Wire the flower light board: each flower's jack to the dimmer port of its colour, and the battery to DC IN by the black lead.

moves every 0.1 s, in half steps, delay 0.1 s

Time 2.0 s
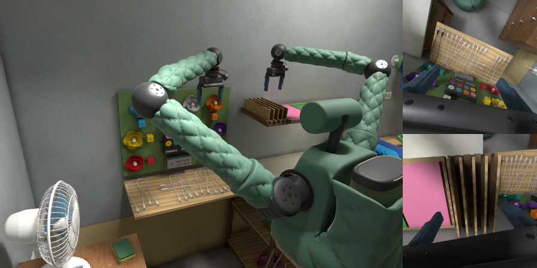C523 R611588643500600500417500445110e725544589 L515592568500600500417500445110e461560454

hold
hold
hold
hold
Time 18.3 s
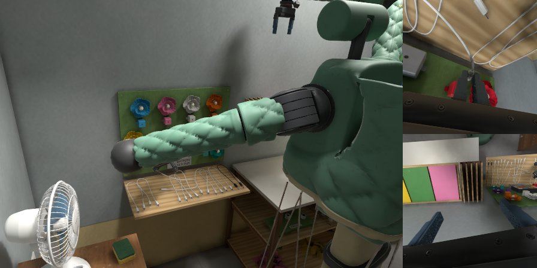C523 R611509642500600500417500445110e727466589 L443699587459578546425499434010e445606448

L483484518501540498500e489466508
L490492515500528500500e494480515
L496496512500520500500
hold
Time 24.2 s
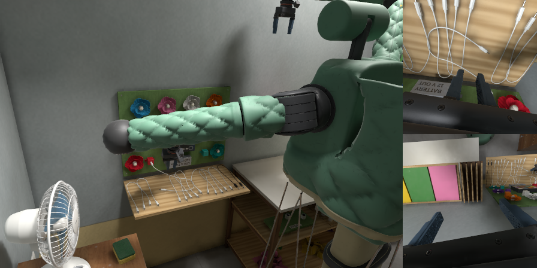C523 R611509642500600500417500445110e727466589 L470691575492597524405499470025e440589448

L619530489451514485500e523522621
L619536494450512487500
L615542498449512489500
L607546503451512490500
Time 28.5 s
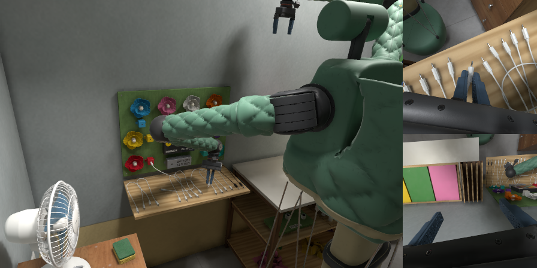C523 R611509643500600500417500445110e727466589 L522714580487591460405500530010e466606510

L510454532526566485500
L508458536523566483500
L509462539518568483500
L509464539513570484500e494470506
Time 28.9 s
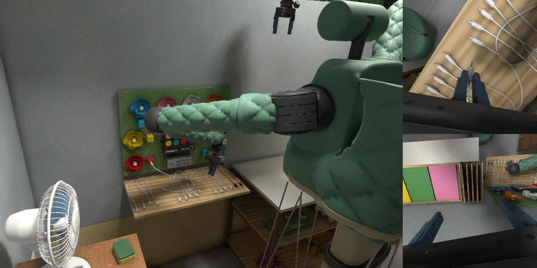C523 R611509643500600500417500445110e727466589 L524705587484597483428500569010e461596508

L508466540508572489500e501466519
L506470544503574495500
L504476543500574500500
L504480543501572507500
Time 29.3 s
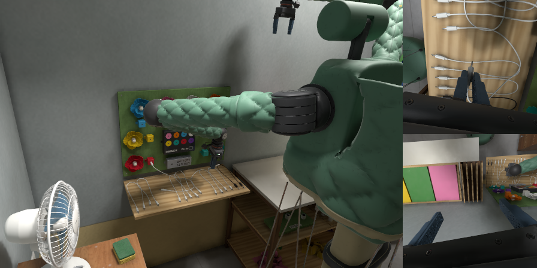C523 R611509643500600500417500445110e727466589 L526698598487599497482500598010e460588510

L500482546501572514500e527468551
L498486546505572521500e529466552
L495490547507572524500e527468546
L493494546513570527500e527478542
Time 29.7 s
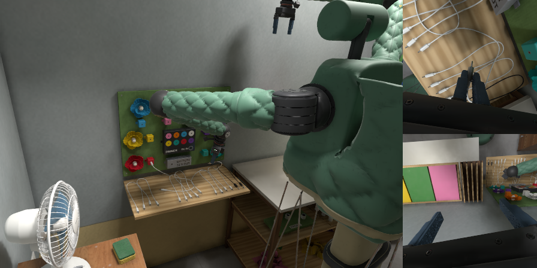C523 R611510643500600500417500445110e727466589 L526695608477597509536500593010e464581519

L490494549519568528500e521480532
L488498548523562526500e513490518
L485500544524556522500e505496507
L485502540525548518500
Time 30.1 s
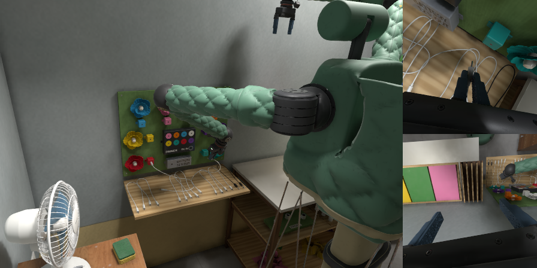C523 R612509643500600500417500445110e727466589 L524695620469588536576500565010e468575525

L487502534520538513500
L489502521514528508500
L492500514511518506500
L495498504505508503500
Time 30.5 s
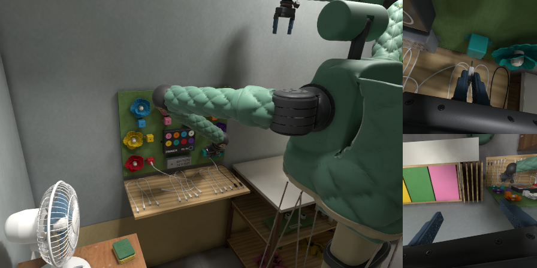C523 R611509643500600500417500445110e727466589 L521696627474579555591501542010e467575524

hold
hold
L499498497
hold
hold
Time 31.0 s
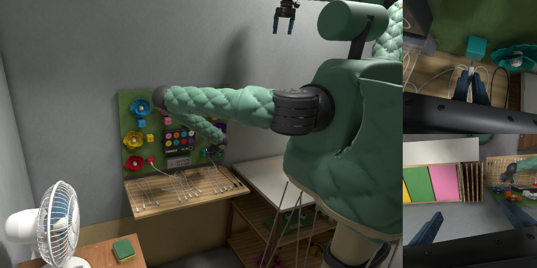C523 R612509643500600500417500445110e727466589 L521696627474579556591501541010e466576523

L500496500
L499496502503500499500
L497496505
L495498504
L496498507
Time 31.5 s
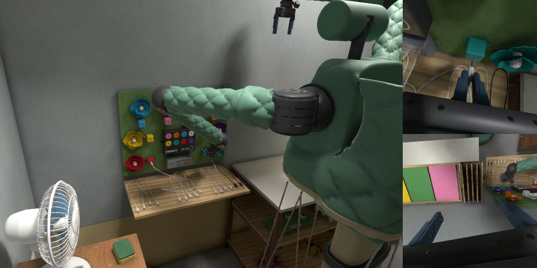C523 R611509643500600500417500445110e727466589 L521696628475578557591500541010e466576523

L495498509
L494496511
L492496511
L492496511
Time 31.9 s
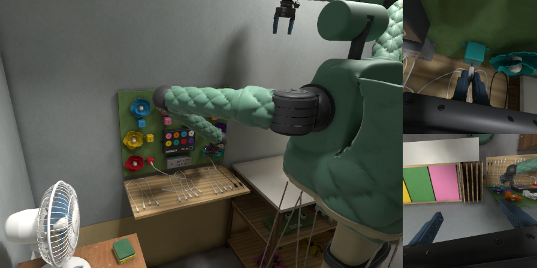C523 R611509643500600500417500445110e727466589 L520696631475578557591500541010e467576524

L492496511
L491496513
L490496515502500501500
L491498513
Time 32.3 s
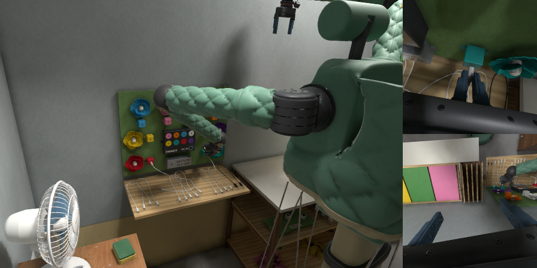C523 R612509642500600500417500445110e727466589 L519696632475579556592500540010e468576525

L491498513
hold
hold
L495498504
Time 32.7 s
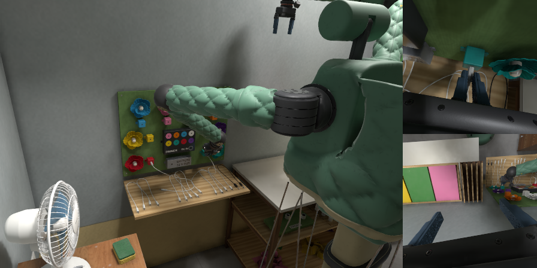C523 R612509642500600500417500445110e726466589 L519696633476579556592500540010e468575525

L500498496
hold
L501496494
hold
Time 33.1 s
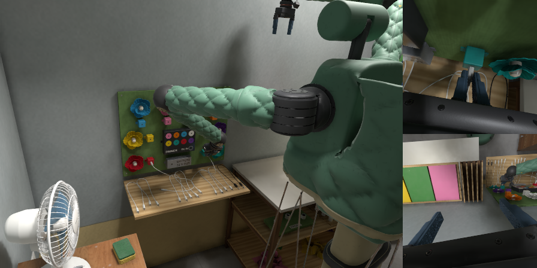C523 R611510643500600500417500445110e726466589 L519696633475578557591500540010e467576525

L500496496
hold
hold
L499496497
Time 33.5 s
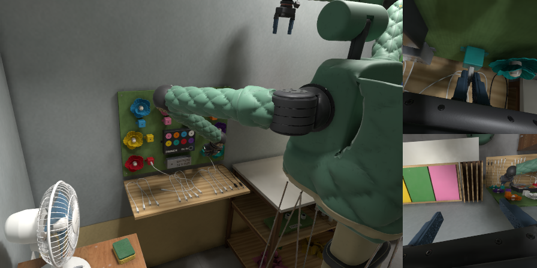C523 R611509643500600500417500445110e727466589 L519696633475578557592500540010e467576524

hold
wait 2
L500496496500500500512
hold
hold
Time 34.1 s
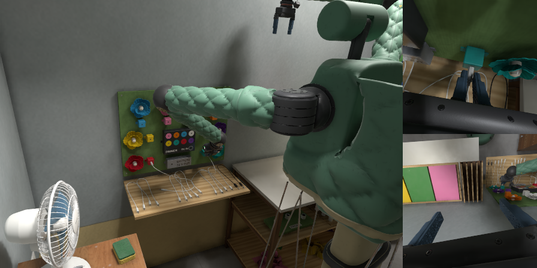C523 R611509643500600500417500445110e727466589 L519696633475578557592500540021e467576524

L499498497
L499498497
L506494485
L512488470
L517480452493484496500
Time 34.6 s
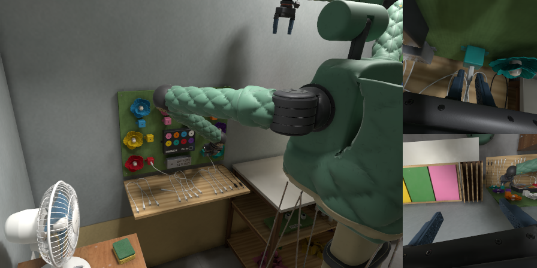C523 R611509643500600500417500445110e727466589 L520696631475578557592500540022e467576524

L521474436484466491503
L521470432481452485500
L516472432476440481500
L511478433477434476500e502506501
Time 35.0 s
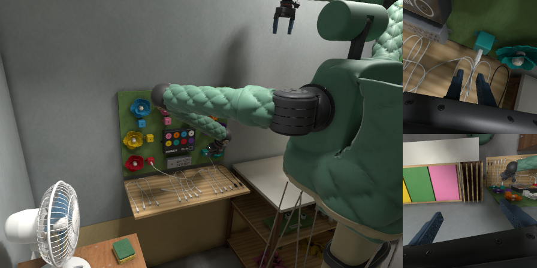C523 R611509643500600500417500445110e727466589 L523691619469585543581499559025e465573522

L507482440479434475500
L501486444485430474500
L497490446489430474500
L494494447493428476500
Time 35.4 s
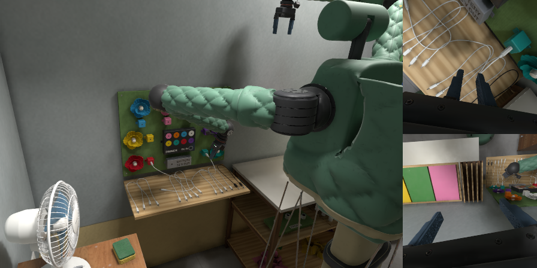C523 R612510643500600500417500445110e727466589 L525687607472595514541499591025e463575518

L492498452496428478500e481530463
L490504456499428481500
L490506460502426488500
L487514461501428494500
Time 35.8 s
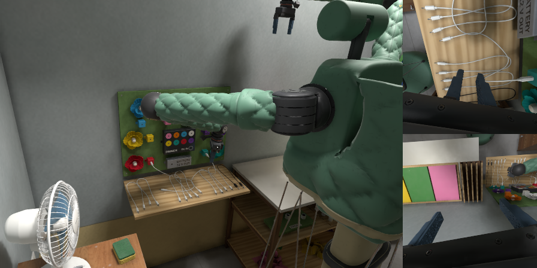C523 R611509643500600500417500445110e727466589 L523687597485599499487499599025e457582508

L481516463499426497500
L480520465497426501500e497530480
L479524464494426506500e501528489
L479528466490426510500e506530497
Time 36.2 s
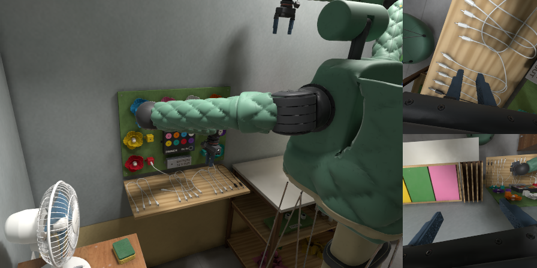C523 R612509643500600500417500445110e727466589 L520691589491599491436501577025e454589500

L480530469486430509500e512534504
L479534471482430508500e514536508
L479538471476430507500e518542509
L479540471473432504500e519544510
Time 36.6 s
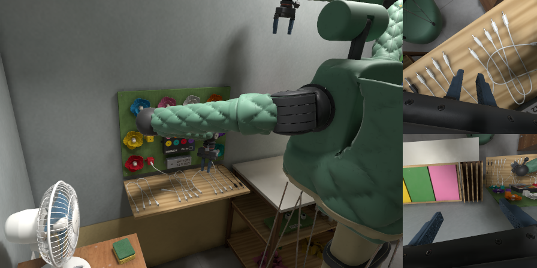C523 R611510643500600500417500445110e727466589 L515699582492597476405500532025e455595498

L479542475472434501500e520546509
L483544477470438497500e522550505
L486542479472442494500e521552502
L488540484477448492500e520548501
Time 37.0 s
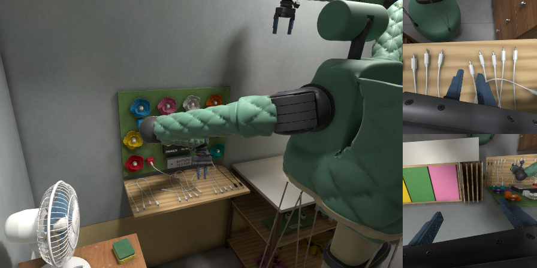C523 R611509643500600500417500445110e727466589 L511708577509589455402500481025e458604498

L492532489481460492500
L496524491488472493500
L498516495493482496500
L499510497496490498500
